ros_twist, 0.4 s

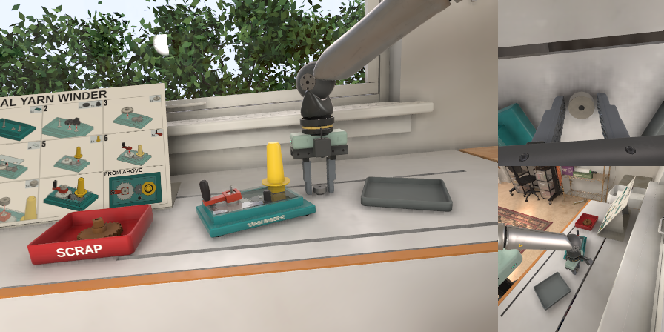R 549 245 15, 0 0 -100, 0 -100 0, 36. Camera -106 393 242, 97 0 -24, -2 -100 -9

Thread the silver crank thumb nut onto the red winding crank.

twist: {linear: {x: 0.000, y: 0.000, z: -0.001}, angular: {x: 0.00, y: 0.00, z: 0.00}}
gripper: {position: 0.000}
